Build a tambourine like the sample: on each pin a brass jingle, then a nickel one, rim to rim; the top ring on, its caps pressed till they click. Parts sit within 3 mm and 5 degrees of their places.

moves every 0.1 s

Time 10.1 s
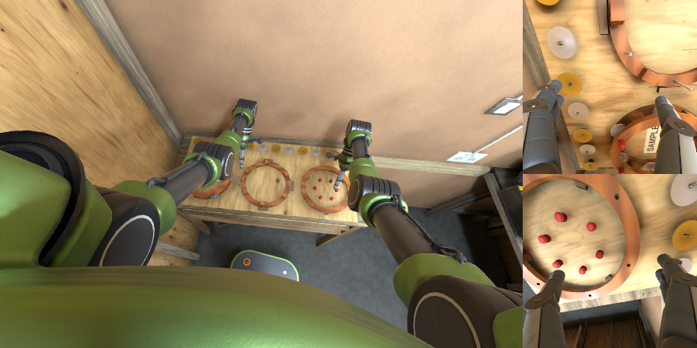C564 R588714363500600500524500597126t500425646i512574647m488574647e573628301 L481714390500600500476500403126t500575645i512426647m488426647e465628328

R500499498 L500499498
hold
hold
hold
hold
R499498498 L499498498
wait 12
Rt500501500i500499500m500499500 L499499499t500499500i500501500m500501500
R501500499501503499500t500509500i500491500m500491500 L498498502502498500500t500491500i500509500m500509500
R502500500502507499500t500512500i500488500m500488500 L497496505503495501500t500488500i500512500m500512500
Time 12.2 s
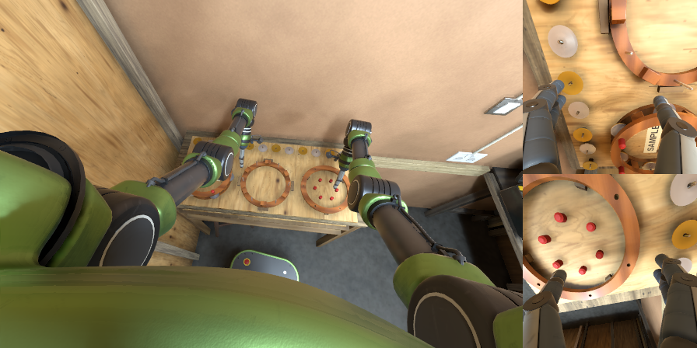C564 R588714363500600500525500597126t500428646i512571647m488571647e572628301 L481714391500600500476500403126t500573646i512429647m488429647e465628328

R504501500503511499500t500511500i500489500m500489500 L497495508505492501500t500489500i500511500m500511500
R506501500503514498500t500510499i500490499m500490499 L498494509505490501500t500489500i500511500m500511500
R507501499504517498500t500511500i500489500m500489500 L499495509506488501500t500489500i500511500m500511500
R507501499504520498500t500511500i500489500m500489500 L500495508506486501500t500489500i500511500m500511500
R507501499504522498500t500512500i500488500m500488500 L501495507507483500500t500489500i500511500m500511500
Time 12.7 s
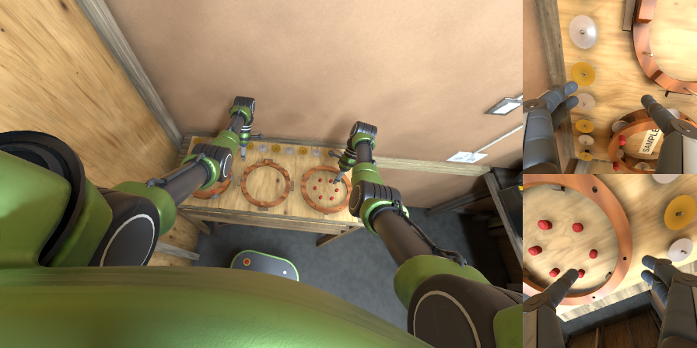C564 R591715364503600505547494588087t500448646i512551647m488551647e574630298 L480712395497600508493508401087t500553646i512449647m488449647e464629328

R507500499503524498500t500511497i500489496m500489496 L502494506507481500500t500489497i500511496m500511496
R506499499503525498500t500511492i500489491m500489491 L504494505506480500500t500489493i500511492m500511492
R505499498503525498500t500513486i500487485m500487485 L505494505505479499500t500488487i500513486m500513486
R504498498503525498500t500512487i500489488m500489488 L506495503505478499500t500488486i500512487m500512487
R503498498502525499500t500506498i500496499m500496499 L507495501504476498500t500497499i500502500m500502500
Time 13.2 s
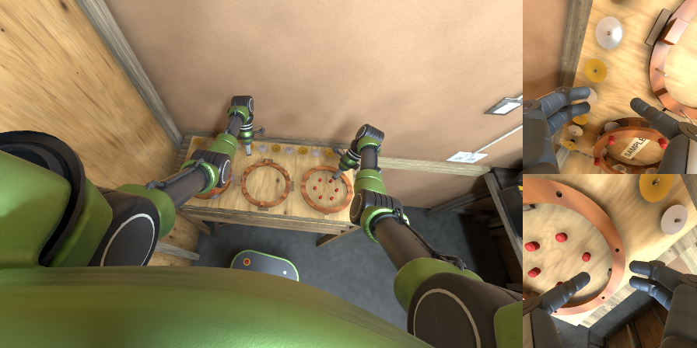C564 R593715364509599506574489566048t500467632i512532633m488532633e575634293 L482710398494599515522516404049t500534632i512468633m488468633e463632324

R502497498502525499500t500501497i500499497m500499497 L508495499504476498500t500489496i500506498m500506498
R502497497502525500500t500503498i500498498m500498498 L509496497503475497500t500499499i500499499m500499499
R501497496502525500500t500512493i500491495m500491495 L509496495502475497500t500491494i500507495m500507495
R501496496502525500500t500499500i500501500m500501500 L510497493501475497500t500486492i500511495m500511495
R500496496501525501500t500498499i500501499m500501499 L510497491500476496500t500502498i500500498m500500498
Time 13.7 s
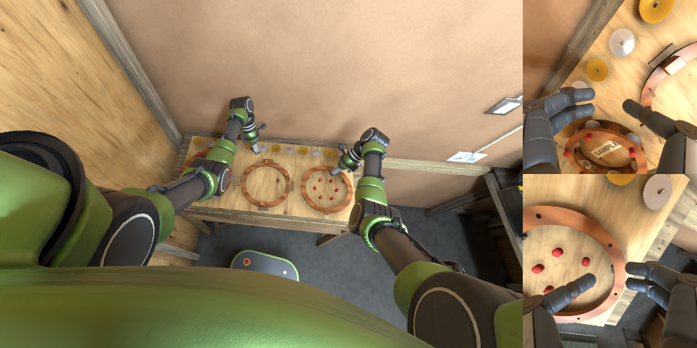C564 R594714364511599505593488535040t500472630i512528631m488528631e575638288 L486709397492598516555517418029t500522628i512476630m488476630e462636320

R500495496501525501500i500503500m500503500 L511498490499476495500t500506501i500497500m500497500
R500496496501525502500 L510498489498476495500t500509502
R500495495501525502500 L510498488497477495500i500497500m500497500
R501496495501524503500 L509499487496478495500
R501495495501524504500 L509500487496479495500t500501500
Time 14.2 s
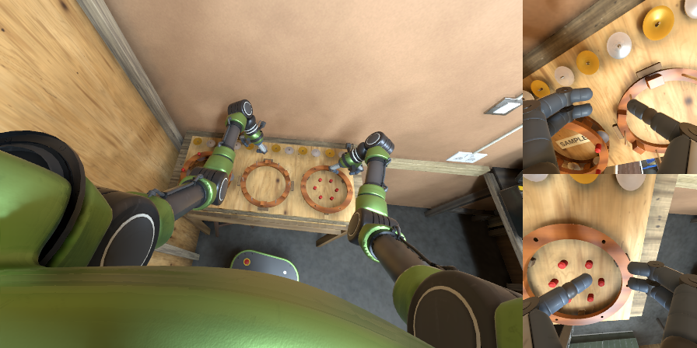C564 R594712362509600502600491500044t500469629i512530631m488530631e574642282 L490708393494599510580510441043t500531629i512470630m488470630e460640314

R502496495500524504500 L509501487495480495500
R503495495500524505500 L508501487495482495500
R503496495500522505500 L507502487496484496500
R503496495500520505500 L505503487496486496500
R503497496501517504500 L504503489497489497500
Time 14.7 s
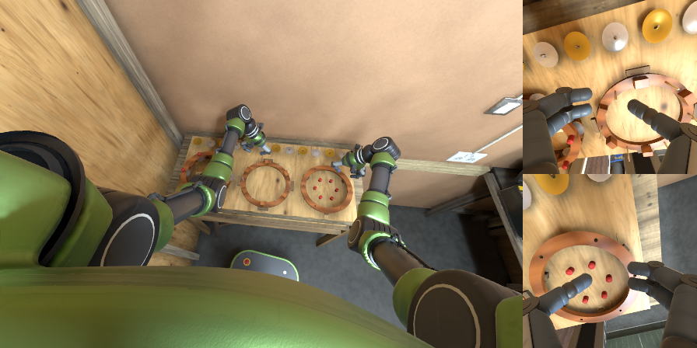C564 R595711361503600500595497468044t500469629i512530631m488530631e574644277 L494710388499600502592502462044t500531629i512470630m488470630e459643309

R502497497501514504500 L502504490497492498500
L501503494498495499500
R501498499500504501500
hold
hold
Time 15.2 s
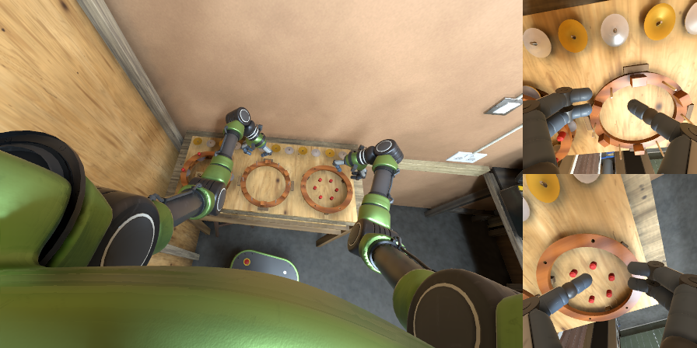C564 R596711360500600500591500459044t500469629i512530631m488530631e575645275 L494711386500600500594500467044t500531629i512470630m488470630e459644308

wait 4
R499499498 L499498498
hold
R499499498
hold
hold
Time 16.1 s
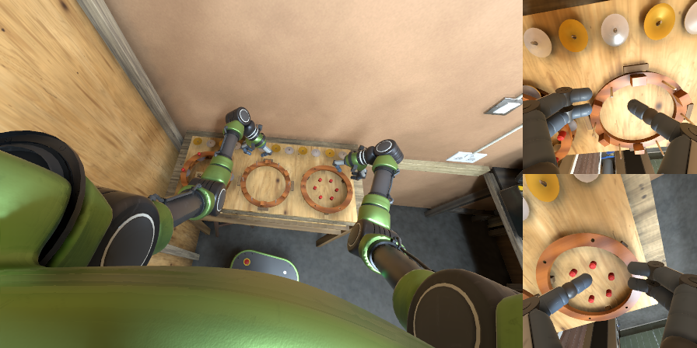C564 R596711360500600500591500459044t500469629i512530631m488530631e574645275 L494710386500600500594500467044t500531629i512470630m488470630e459644307

B503499502
B512497509
L500500499 B524494518
B535491527
B542490531
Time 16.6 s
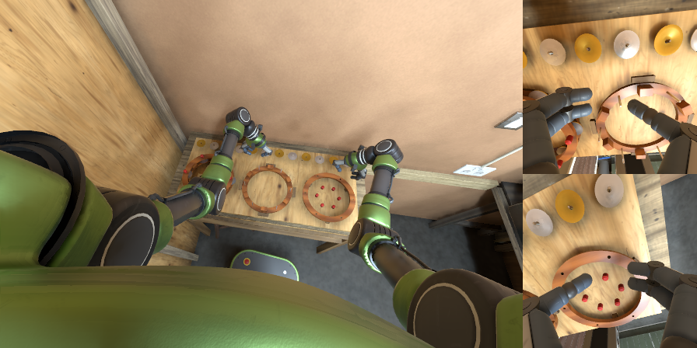C563 R597710362500600501591500459044t500469629i512530631m488530631e576645278 L495710387500600500594500467044t500531629i512470630m488470630e460644311

B544489532
B540490530
B532492524
B520496515
hold
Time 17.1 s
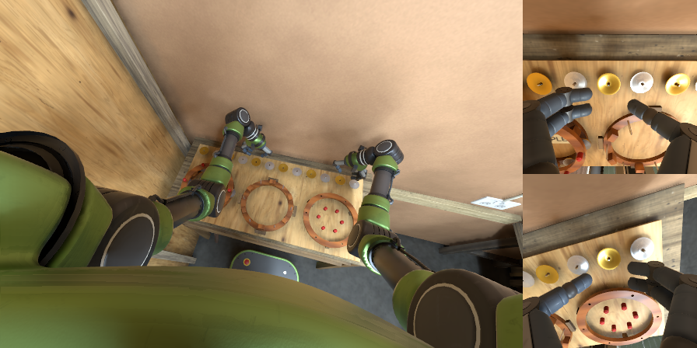C564 R595711358500600500591500459044t500469629i512530631m488530631e573645271 L493711384500600499594500467044t500531629i512470630m488470630e457644304

hold
hold
hold
hold
hold
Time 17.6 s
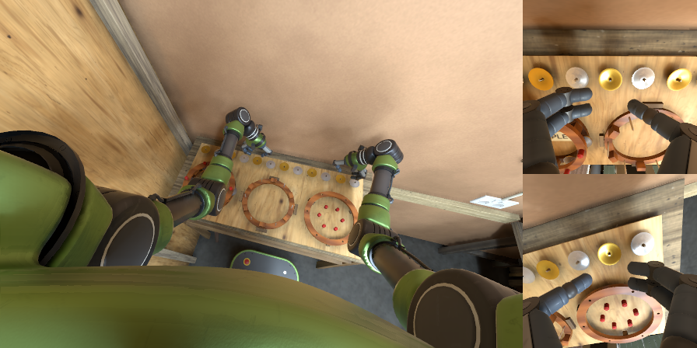C564 R596711360500600500591500459044t500469629i512530631m488530631e575645276 L494710386500600500594500467044t500531629i512470630m488470630e459644308

hold
hold
hold
hold
hold
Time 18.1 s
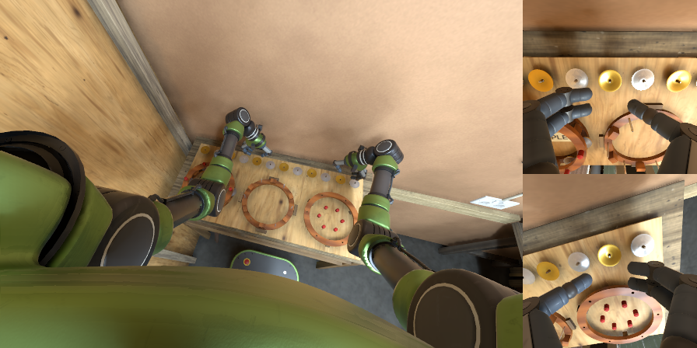C564 R596710360500600500591500459044t500469629i512530631m488530631e574645275 L494710386500600500594500467044t500531629i512470630m488470630e459644307

hold
hold
R500513500 L500513500
R499526500 L501526500
R499536499 L501536499
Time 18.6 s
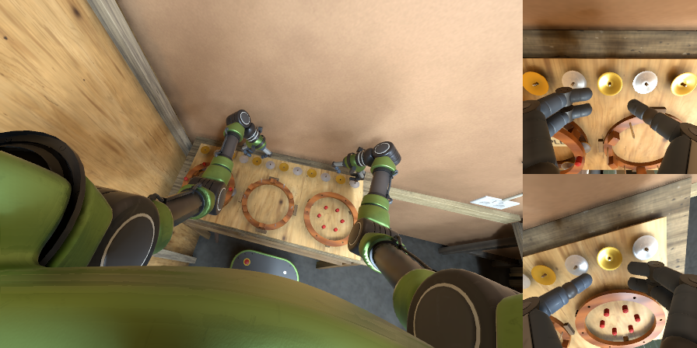C564 R596716360500600500591500459044t500469629i512530631m488530631e575645275 L494716386500600500594500467044t500531629i512470630m488470630e459644308

R499536500 L501537500
R499532499 L500533500
R499526499 L500527500
R499516499 L500516499
R499508499
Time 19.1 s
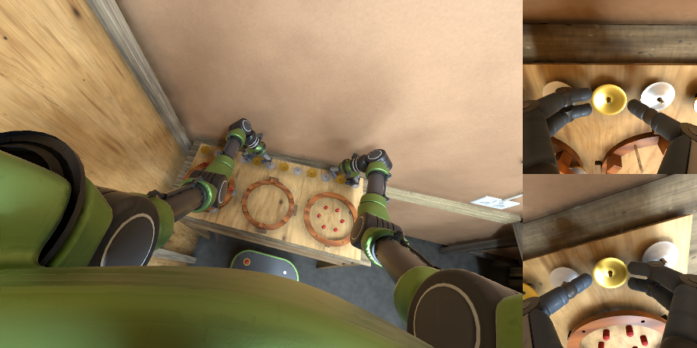C564 R596727360500600500591500459044t500469629i512530631m488530631e576643279 L495727386500600500594500467044t500531629i512470630m488470630e460641312

hold
Rt500504500i500496500m500496500 Lt500496500i500504500m500504500
Rt500512500i500488500m500488500 L499499499t500488500i500512500m500512500
Ri500488500m500488500 Lt500488500i500512500m500512500
R500499499t500509500i500495500 Lt500491500i500505500
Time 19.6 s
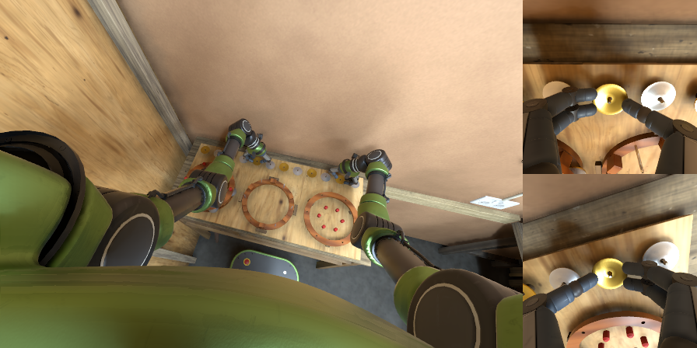C564 R596727361500600500591500459031t500476630i512524632m488524631e576643279 L495727386500600500594500467031t500524630i512476631m488476631e460641313

Rt500499499i500500499m500500499 Lt500500499i500500499m500500499
Rt500502497i500499497m500499497 Lt500498497i500501498m500501498
R499499499 L500501499
R499486499i500499499m500498499 L500495499
R498470498m500498500 L500489498
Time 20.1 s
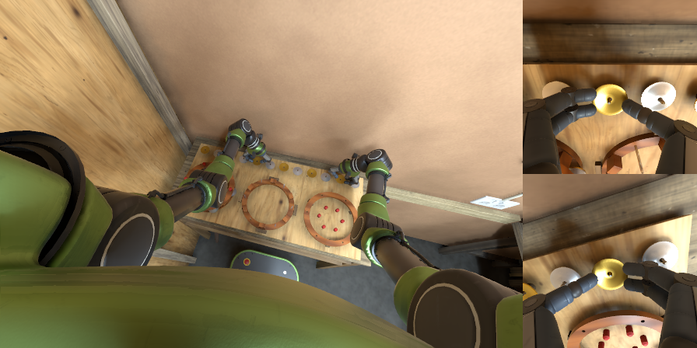C564 R596726360500600500591500459031t500476629i512524630m488524630e576643279 L494727386500600500594500467031t500524629i512476630m488476631e460641312

R491457493 L500481498
R481453485 L500475498
R467464475500504500500 L500470497
R455479468500507500500 L500469495
R447492463499509500500 L501472490500501500500
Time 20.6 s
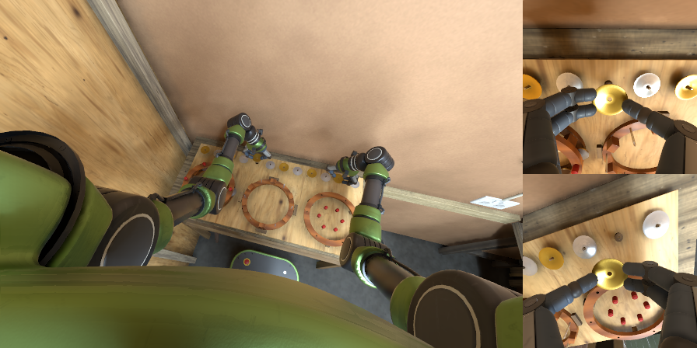C564 R585711353501600500589500455031t500476629i512524630m488524630e569649267 L495717385500600500594500467031t500524629i512476630m488476630e459643308

R443498461500509500500 L502477485500503500500
R443499460500508501500 L503484482500506500500
R443500459500508501500 L503491479500509500500
R443499460500508501500 L504495475500511500500
R443500460500508500500 L505498471500511500500
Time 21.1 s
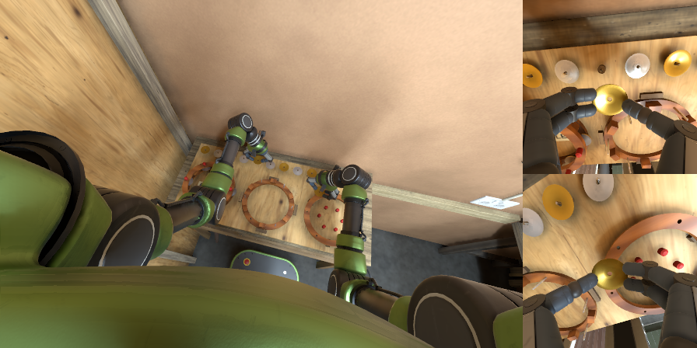C564 R562711337500600500583500445031t500476629i512524630m488524630e558655245 L496711377500600500590500457031t500524629i512476630m488476630e459647302

R443499460500507500500 L506499468500511500500
R444500459500507501500 L506500467500511500500
R444499459500507501500 L506500467499512500500
R443500460500508501500 L506500468499512500500
R443499460500508501500 L505500473500511500500
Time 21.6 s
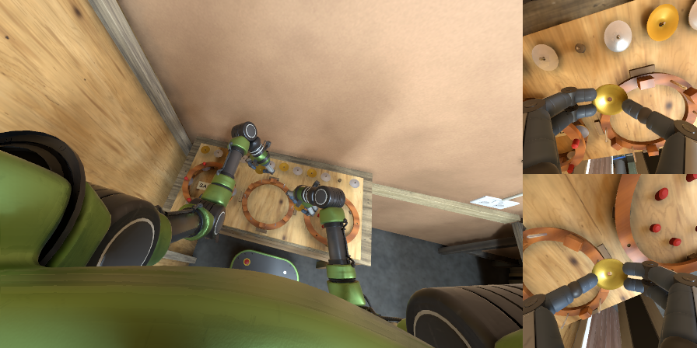C564 R538711321501600500577499436031t500476629i512524630m488524630e557654225 L499711365500600500582500443031t500524629i512476630m488476630e458650293

R444500460500508501500 L504501477500510500500
R445500461500508501500 L503505483500507500500
R448502463500508501500 L502510486
R459508471 L502511490
R473514481500503501500 L501510494
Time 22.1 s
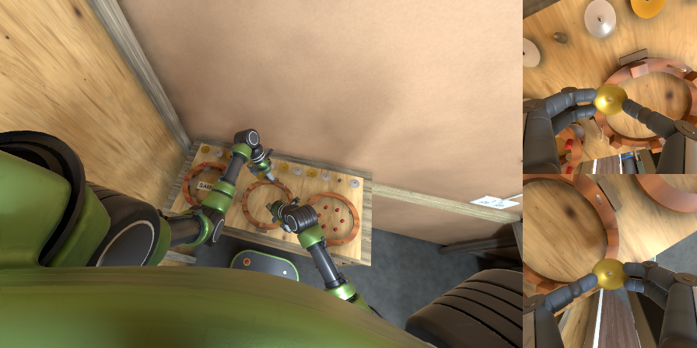C564 R517713307500600500570500428031t500476629i512524630m488524630e566652216 L500714359500600500578500437031t500524629i512476630m488476630e458651289

R487513490
hold
L500501499
hold
hold
hold
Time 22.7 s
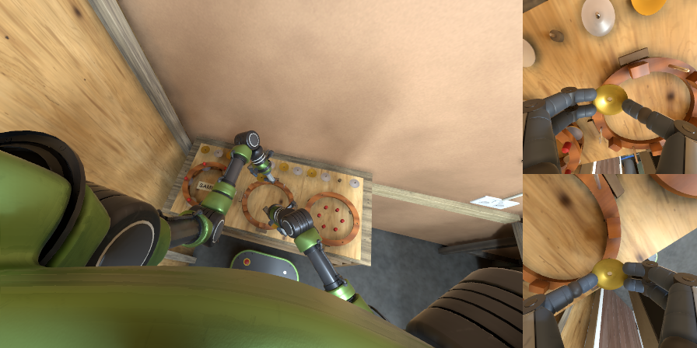C564 R515715305500600500569500428031t500476629i512524630m488524630e568652217 L500716358500600500578500437031t500524629i512476630m488476630e458652288

R499501499 L499501499
R499503500 L499502499
R499506500 L499505499
R499508500 L500506499
R500509499 L500508499
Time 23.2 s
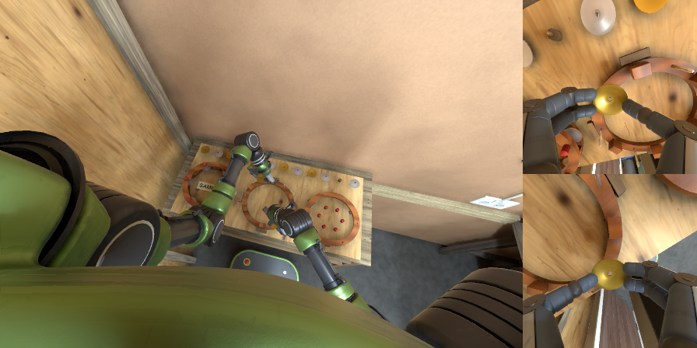C564 R515718305500600500569500428031t500476629i512524630m488524630e568652217 L500718358500600500578500437031t500524629i512476630m488476630e458652288

R500509499 L500507499
R500506499 L500505499
hold
hold
hold
R500509499 L500509499
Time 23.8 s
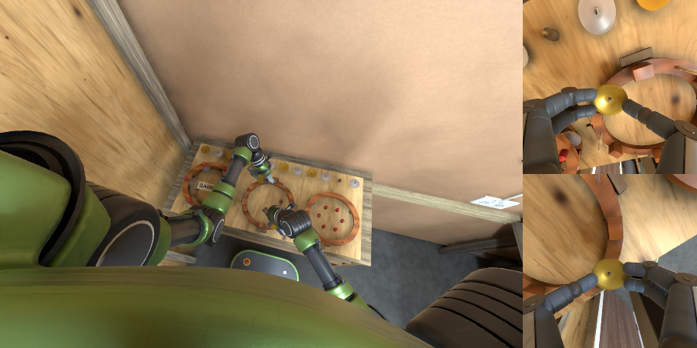C564 R515720305500600500569500428031t500476629i512524630m488524630e568652217 L500719358500600500578500437031t500524629i512476630m488476630e458651289

R500518499 L500518499
R500523499 L500524499
R500522499t500501500m500499500 L500521499t500499500
R500515499i500499500 L500514499i500501500m500501500
Rt500499500i500501500m500501500 Lt500501500i500499500m500499500
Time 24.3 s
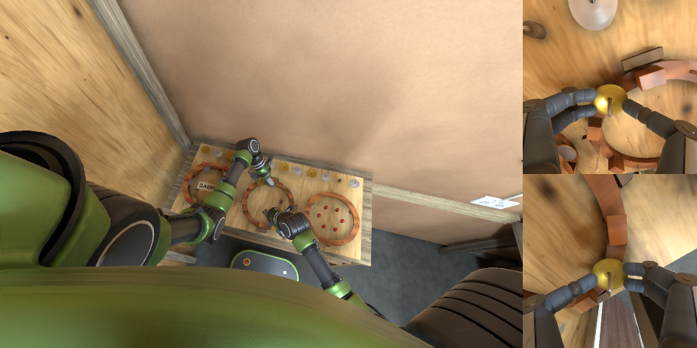C564 R515727305500600499570500428031t500476629i512524630m488524630e567652218 L500727358500600500578500437031t500524629i512476630m488476630e458651290

Rt500498500i500503500m500503500 Lt500502500i500497500m500497500
Rt500496500i500504500m500504500 Lt500504500i500496500m500496500
Rt500495500i500505500m500505500 Lt500505500i500495500m500495500
Rm500503500 Lt500505500i500497500
Rt500497500 Li500498500
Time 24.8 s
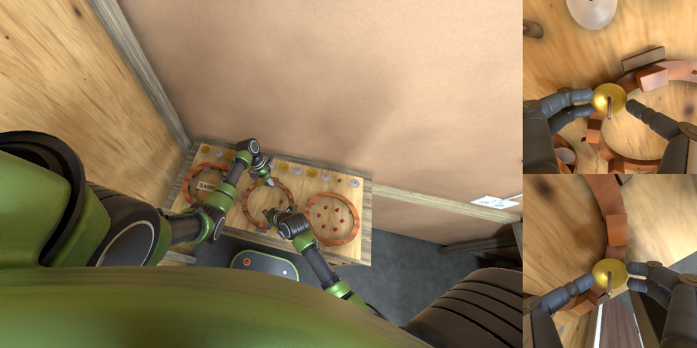C564 R515728305500600500570500428041t500471629i512529631m488529630e567652219 L500728358500600500578500437041t500529629i512471630m488471631e458651290

R500497499 L499498499
R499485499 L499487499
R500470500 L499474500
R501457509 L496460504
R504453521t500499501 L491454508500499500500
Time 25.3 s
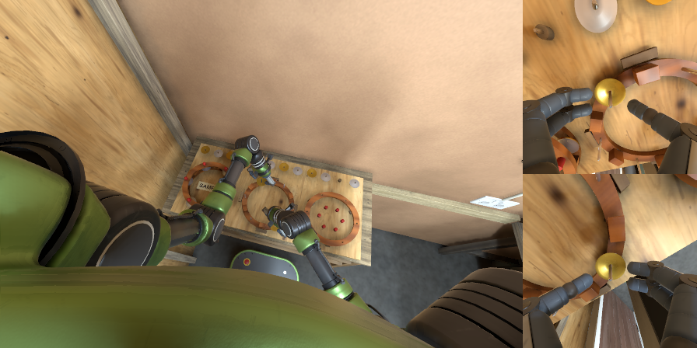C564 R515720306500600500569500428043t500470629i512530631m488529630e567652217 L500721358500600500578500437043t500531629i512470630m488470631e458651289

R507464539500497499500 L484463514500495500500
R510480554500495499500 L478477520500489500500
R512493564500494500500 L469490528500484500500
R512498568500494500500 L462496535500481500500
R513499569500494500500 L457499539500480501500
